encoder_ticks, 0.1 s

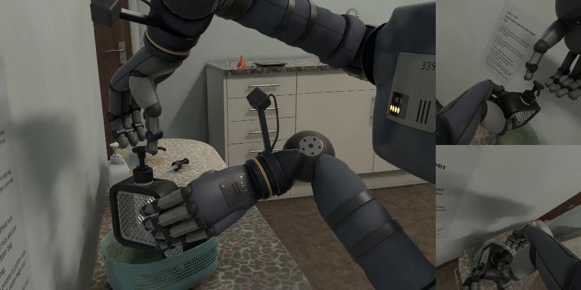R joints 112 -1 -101 75 85 -107 123, 559 13 983, 0 -1 -100, 58 -81 0, 41, tips 15 19 124, 21 75 126, 4 75 125, -12 76 122, -28 77 109. L joints 21 12 -46 126 -28 -83 117, 536 30 886, 71 -55 -44, -63 -77 -4, 34, tips 14 -21 124, 21 -70 126, 5 -70 125, -12 -70 122, -28 -88 110. Torso joints 573. Camera 555 565 1126, -19 -94 -27, -98 20 -3
3327,2038,894,2902,3011,826,3452,41,15,19,124,21,75,126,4,75,125,-12,76,122,-28,77,109,2291,2190,1525,3480,1730,1105,3374,34,14,-21,124,21,-70,126,5,-70,125,-12,-70,122,-28,-88,110,573

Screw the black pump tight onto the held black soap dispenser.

3367,2108,884,3015,2980,952,3289,41,15,19,125,21,76,126,4,75,125,-12,76,122,-28,77,109,2291,2189,1524,3480,1729,1105,3374,19,16,-55,112,20,-51,120,5,-60,121,-12,-65,121,-28,-89,110,574
